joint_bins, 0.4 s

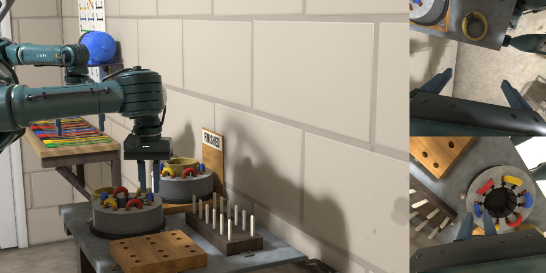R joints 96 25 -103 100 93 -79 14, 439 -68 952, 0 0 -100, -87 50 0, 21. L joints 118 68 -108 128 -78 90 -32, 348 269 1047, 2 1 -100, -100 0 -2, 110. Torso joints 417. Base. Camera -1 -1438 1367, 39 90 -20, 92 -40 -2

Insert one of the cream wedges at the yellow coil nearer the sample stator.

132 129 135 125 133 120 91 49 128 128 128 128 128 128 128 255 128 128 128 128
